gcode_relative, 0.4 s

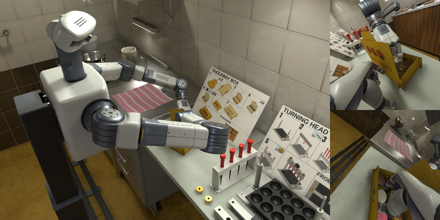R 449 27 41, 0 0 -100, 14 99 0, 24, tips 16 20 125, 15 74 125, 7 44 64, -10 42 57, -22 41 52. L 541 113 41, -33 -11 -94, 15 97 -16, 54, tips 15 0 124, 15 -95 126, 6 -43 74, -10 -40 66, -22 -39 59. Base. Camera -112 -909 953, 41 73 -55, 85 -52 -6

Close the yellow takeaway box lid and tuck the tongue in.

T1 G91 G1 X-0.1 Y-0.5 Z45.8
T1 M100 (thumb) -1.2 0.0 0.0
T1 M100 (middle) 0.0 -0.1 6.0
T1 M100 (ring) 0.3 -1.5 5.8
T1 M100 (little) 0.6 -2.0 5.3
